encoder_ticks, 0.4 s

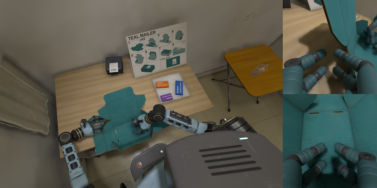R joints -2 19 -38 117 36 -73 53, 335 27 829, 12 61 -79, 98 -19 0, 14, tips 19 -15 131, 19 15 131, -19 15 131, -19 -14 131. L joints 10 26 -4 74 94 -82 11, 469 183 840, 14 -91 -39, -94 -24 23, 12, tips 18 14 131, 19 -14 131, -19 -14 131, -19 13 131. Torso joints 734. Base. Camera 152 75 1701, 38 -20 -90, -48 -87 -1
2026,2260,1620,3384,2460,1220,2653,14,19,-15,131,19,15,131,-19,15,131,-19,-14,131,2159,2346,1997,2894,3123,1112,2175,12,18,14,131,19,-14,131,-19,-14,131,-19,13,131,734,0,0,2048

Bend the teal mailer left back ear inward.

2020,2261,1619,3371,2460,1234,2645,14,19,-15,131,19,15,131,-19,17,132,-19,-24,134,1970,2348,2071,3065,3177,1132,2170,12,18,14,131,19,-14,131,-19,-14,131,-19,15,131,733,0,0,2048
